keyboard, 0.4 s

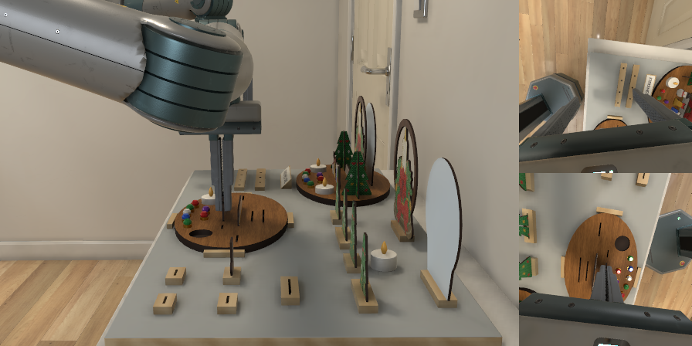R -64 285 938, 0 100 0, -100 0 2, 2. L -97 207 1227, 0 100 0, 97 0 24, 128. Camera 343, 0 24 97, 100 2 0

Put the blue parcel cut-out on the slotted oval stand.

R> a1 f7 s1 x2
